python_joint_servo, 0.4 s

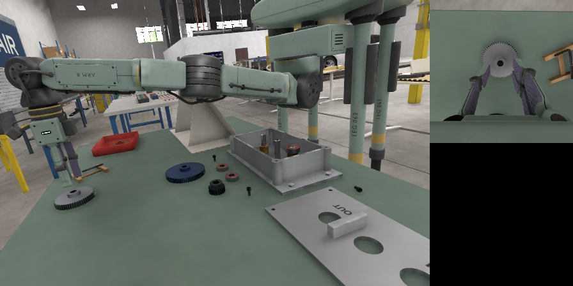R joints 0 104 93 42 78 98 -20, 862 -246 928, -1 0 -100, -37 -93 0, 45. Torso joints 615. Base. Camera 921 417 1139, -60 -74 -30, -75 65 -12
arm.servo_j([-0.005, 1.811, 1.628, 0.731, 1.361, 1.714, -0.351])
arm.gripper.move(0.045)
torso.move(0.615)
base.move(0.000, 0.000, 0.000)

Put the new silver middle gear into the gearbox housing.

arm.servo_j([-0.010, 1.807, 1.631, 0.742, 1.366, 1.703, -0.353])
